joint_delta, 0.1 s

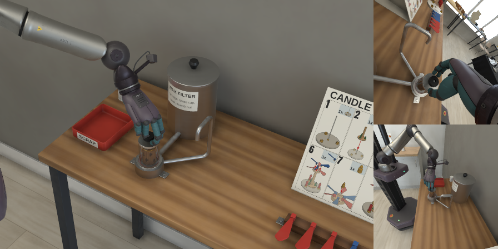R joints -58 56 -70 98 21 48 67, 552 -7 130, 0 1 -100, 27 -96 -1, 40, tips 15 19 124, 24 74 125, 6 75 125, -10 40 66, -21 39 60. Torso joints 672. Base. Camera 97 -1059 1133, 37 67 -64, 89 -45 3

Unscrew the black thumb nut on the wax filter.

R589612468316557835805499t500500500i500501500m500501500r500500500l499500500 B500500500
